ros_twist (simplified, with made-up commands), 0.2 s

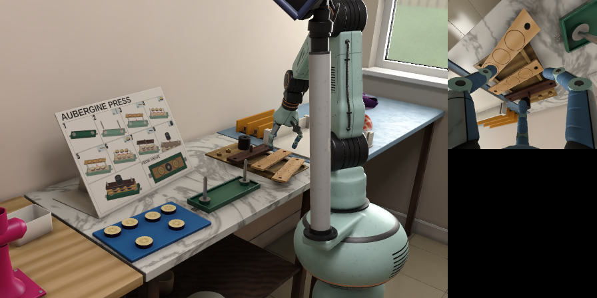R 301 -171 140, 25 -11 -96, 86 48 17, 84, tips 0 -56 147, 41 24 147, -41 24 147. Base. Camera -595 1218 721, 60 -72 -36, -75 -65 5

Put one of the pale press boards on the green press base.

twist: {linear: {x: -0.036, y: -0.163, z: -0.078}, angular: {x: 0.11, y: -0.02, z: -0.75}}
gripper: {position: 0.091}
thumb: {thumb_x: 0.000, thumb_y: 0.001, thumb_z: -0.002}
index: {index_x: 0.000, index_y: -0.002, index_z: -0.001}
middle: {middle_x: -0.003, middle_y: -0.002, middle_z: -0.001}
cmd_vel: {linear: {x: 0.000, y: 0.000}, angular: {z: 0.00}}
